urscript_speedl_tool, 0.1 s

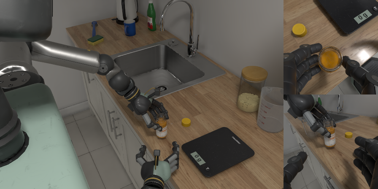R 11 698 635, 14 15 98, 99 0 -14, 87, tips 0 -54 145, 23 51 147, 0 51 147, -23 51 147. L 22 708 783, 60 79 -14, -23 0 -97, 38, tips 0 27 145, 23 -24 146, 0 -29 147, -23 -25 146. Camera 790, -4 59 81, 100 7 0

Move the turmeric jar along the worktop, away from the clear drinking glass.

speedl(in_tool([0.000, 0.000, 0.000, 0.00, 0.00, 0.00]), a=5) # right
rq_move(79) # right
set_thumb([0.000, 0.000, 0.000]) # right
set_index([0.000, 0.000, 0.000]) # right
set_middle([0.000, 0.000, 0.000]) # right
set_ring([0.000, 0.000, 0.000]) # right
speedl(in_tool([-0.028, 0.015, 0.034, -0.02, 0.00, 0.03]), a=5) # left
rq_move(208) # left
set_thumb([0.000, 0.000, 0.000]) # left
set_index([0.000, 0.000, 0.000]) # left
set_middle([0.000, 0.000, 0.000]) # left
set_ring([0.000, 0.000, 0.000]) # left
